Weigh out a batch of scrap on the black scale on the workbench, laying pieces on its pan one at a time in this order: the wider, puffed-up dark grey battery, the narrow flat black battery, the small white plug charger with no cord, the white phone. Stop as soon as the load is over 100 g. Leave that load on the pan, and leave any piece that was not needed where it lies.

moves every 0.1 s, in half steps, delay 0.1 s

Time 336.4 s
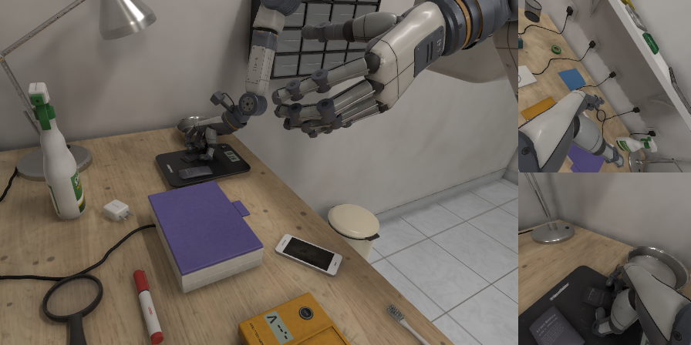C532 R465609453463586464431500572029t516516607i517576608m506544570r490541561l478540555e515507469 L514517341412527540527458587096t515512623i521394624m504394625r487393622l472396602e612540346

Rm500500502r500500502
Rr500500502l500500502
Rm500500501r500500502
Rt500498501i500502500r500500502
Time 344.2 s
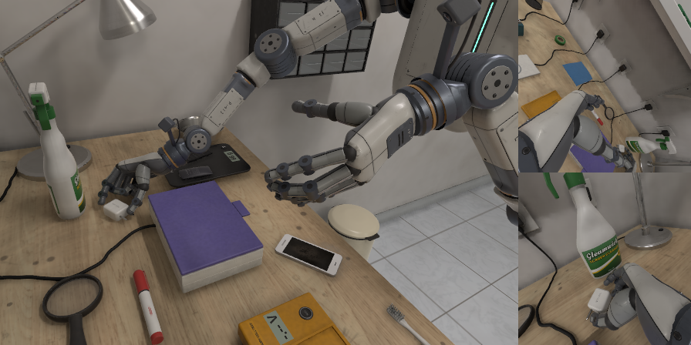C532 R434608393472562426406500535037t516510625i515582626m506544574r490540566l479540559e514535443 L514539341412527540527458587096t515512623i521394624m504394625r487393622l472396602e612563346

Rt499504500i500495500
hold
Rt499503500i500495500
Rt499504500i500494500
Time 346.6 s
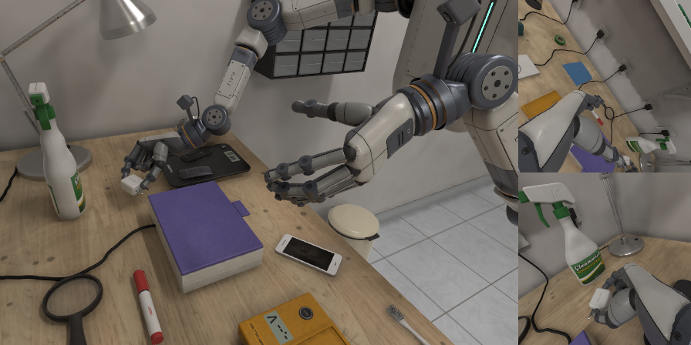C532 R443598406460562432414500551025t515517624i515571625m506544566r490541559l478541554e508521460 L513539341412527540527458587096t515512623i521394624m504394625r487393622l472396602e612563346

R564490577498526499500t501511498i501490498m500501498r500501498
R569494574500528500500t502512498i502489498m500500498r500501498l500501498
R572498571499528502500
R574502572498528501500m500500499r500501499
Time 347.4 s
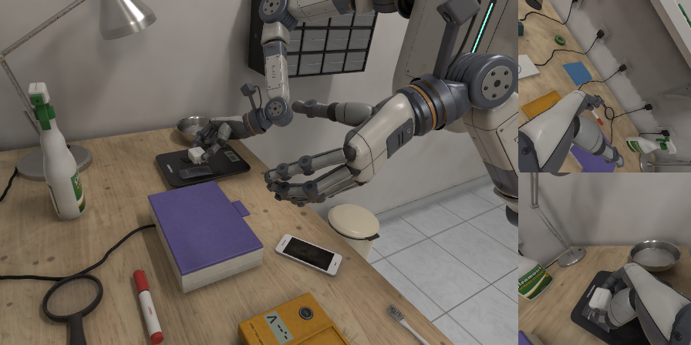C532 R473596438437562454441500581025t516518624i516571625m506545563r490543556l478542551e516518481 L513539341412527540527458587096t515512623i521394624m504394625r487393622l472396602e612563346

R542520536498516501500
R525526523499510502500t501510499i501490498
R511522511t501509499i500491498
R503510503500502500500t501505500i500495499
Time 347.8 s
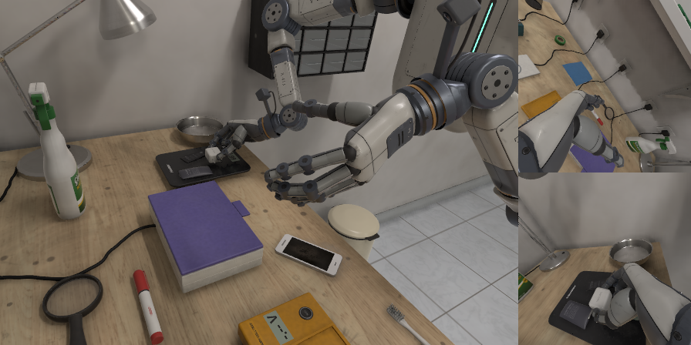C532 R481600446432562461450500587025t516517624i516571625m506545563r490543556l478542551e518521482 L514539341412527540527458587096t515512623i521394624m504394625r487393622l472396602e612563346

Rm500500502r500499501l501499501
Rr500499502l501499502
R500500500m500499503r500499502
R500502500
R500508500
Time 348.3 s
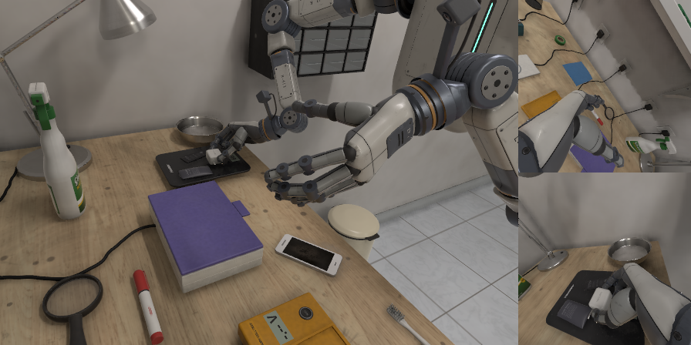C532 R481601446432562461451500587026t516517625i515571625m506544566r490542558l479541553e518522481 L513539341412527540527458587096t515512623i521394624m504394625r487393622l472396602e612563346

R500512500
R500510500
R501510498
R500512500
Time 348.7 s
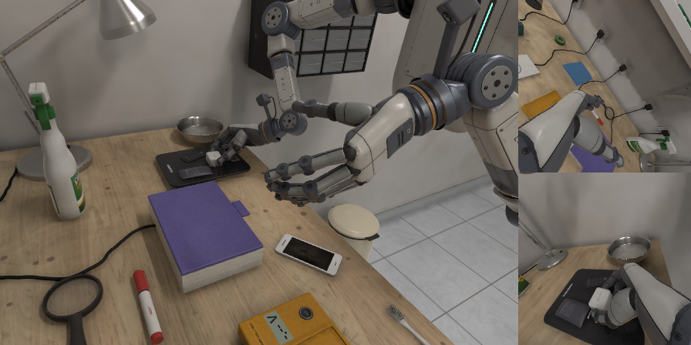C532 R481603446431562461451500587026t517517625i515571625m506544566r490542558l479541553e518523480 L514539341412527540527458587096t515512623i521394624m504394625r487393622l472396602e612563346

R500498500t498506499r500500501l500500501
Rt497507499i501494499
Rr499500500
Rm500501499r500500499l500500499
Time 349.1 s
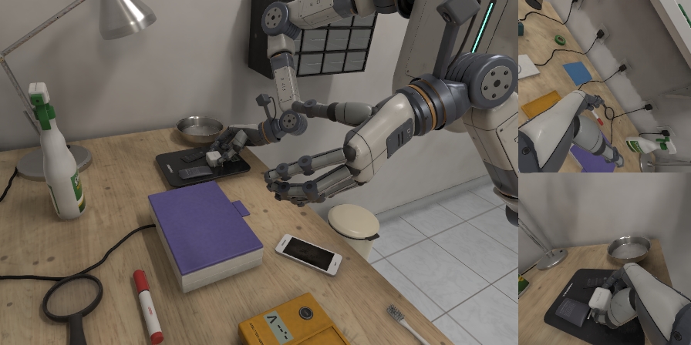C532 R481603446432562461451500587025t516517624i515571625m506544566r490542559l478541554e518523480 L513539341412527540527458587096t515512623i521394624m504394625r487393622l472396602e612563346

hold
hold
Rt500505499i500496499
Rt500501500i500499500
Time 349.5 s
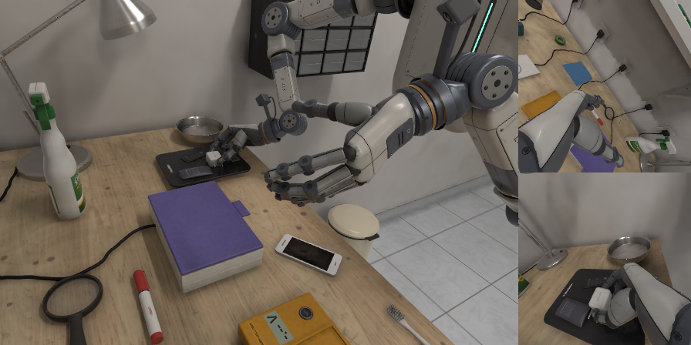C532 R481603446432562461451500587026t516517624i515571625m506545565r490542558l478541553e518523480 L514539341412527540527458587096t515512623i521394624m504394625r487393622l472396602e612563346

Rt500499500i500501500
Rt500496500i500503500
Rt500494500i500506500m500500501r500500501l500500501
Rt499492500i500509500m500499504r500499504l500500502
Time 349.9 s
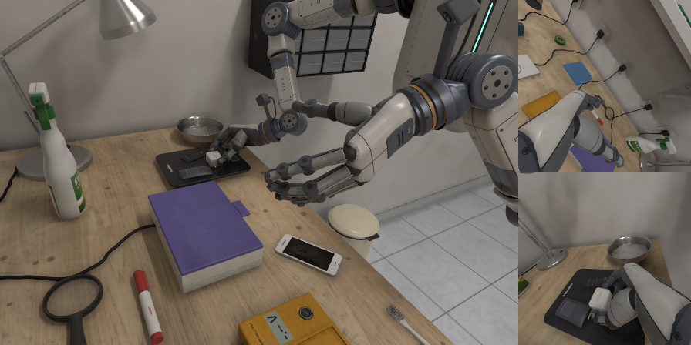C532 R481603446432562461451500587030t516515624i515574625m506545565r490542558l478541553e518523480 L514539341412527540527458587096t515512623i521394624m504394625r487393622l472396602e612563346

Rm500499505r500499505l500500503
Rt500498500m500500505r500499505l501498505
Rm500500505r500499503l501498503
Rt500501500r500500502l501499503
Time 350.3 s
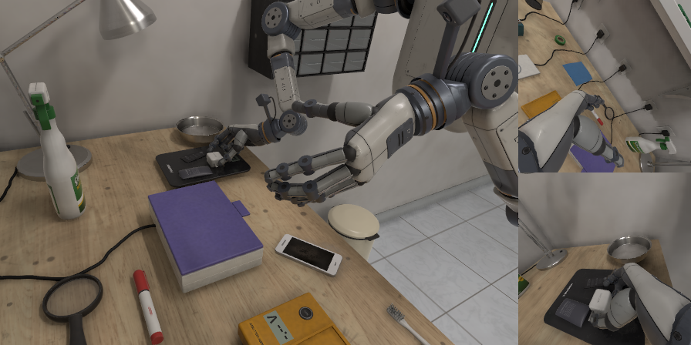C532 R481603446432562461451500587039t515509624i515582625m506544571r490540564l478540557e518523480 L514539341412527540527458587096t515512623i521394624m504394625r487393622l472396602e612563346

Rt500502500
Rr500500501
hold
R502496501
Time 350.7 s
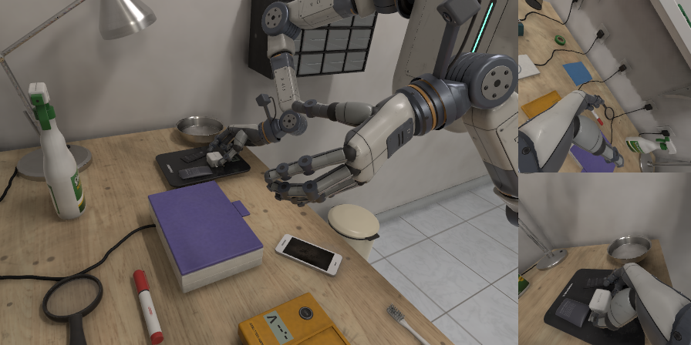C532 R481603446432562461451500587038t515510624i515582625m506544574r490540566l479539559e518523480 L514539341412527540527458587096t515512623i521394624m504394625r487393622l472396602e612563346

R504482499
R509468498t500493500i500508500
R520456495501500498500t500487500i500514500
R535452495
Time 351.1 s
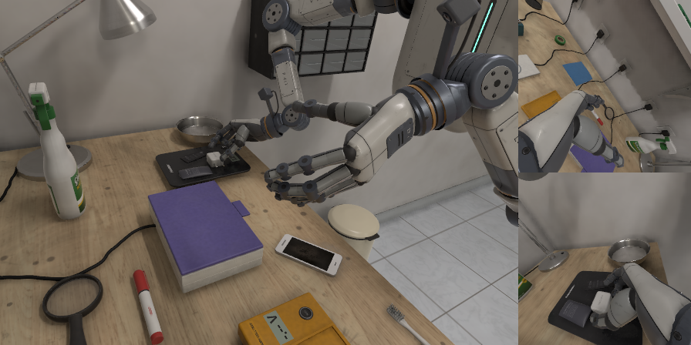C532 R483598446432562461451500587043t515507625i515587626m506544574r490540566l479539559e518521482 L513539341412527540527458587096t515512623i521394624m504394625r487393622l472396602e612563346

R552454491502500499500
R568458487503500497500
R570466486
R563474488501500498500
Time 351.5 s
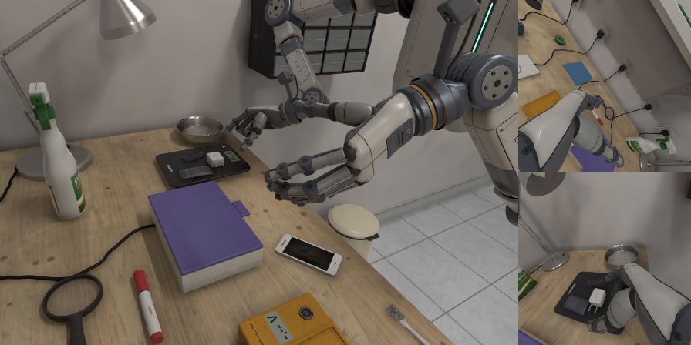C532 R495588443433564463451500587057t515497624i515596625m506544574r490540566l479539559e520519486 L514539341412527540527458587096t515512623i521394624m504394625r487393622l472396602e612563346

R553480487501498498500
R542484491
R524492496501500498500
hold
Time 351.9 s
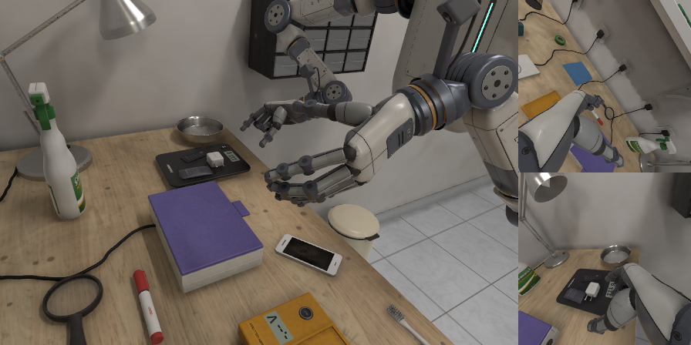C532 R506584441435566462450500587057t515497624i515596625m506544574r490540566l479539559e520522484 L514539341412527540527458587096t515512623i521394624m504394625r487393622l472396602e612563346

hold
hold
hold
hold
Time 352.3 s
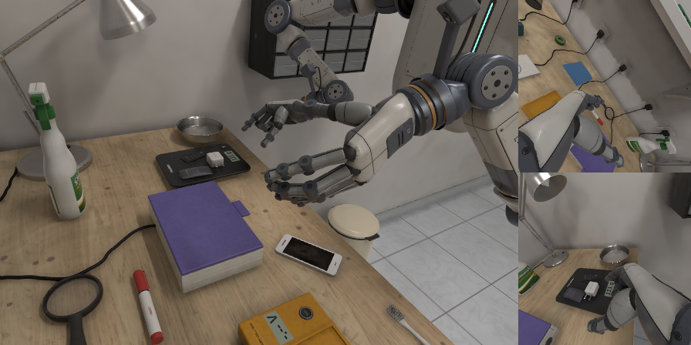C532 R506584441435566463451501587057t515497624i515596625m506544574r490540566l479539559e520522484 L514539341412527540527458587096t515512623i521394624m504394625r487393622l472396602e612563346

hold
hold
hold
hold
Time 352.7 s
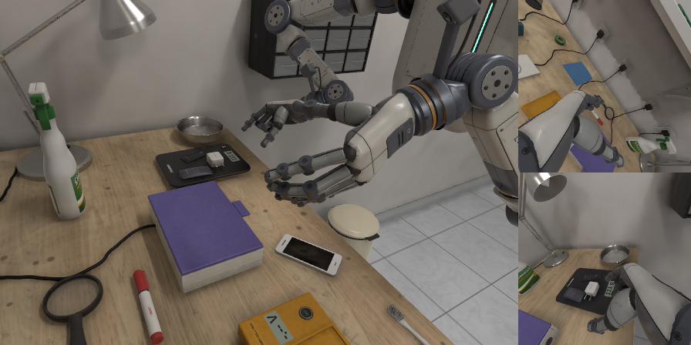C532 R506584441435566463451501587057t515497624i515596625m506544574r490540566l479539559e520522484 L514539341412527540527458587096t515512623i521394624m504394625r487393622l472396602e612563346

done
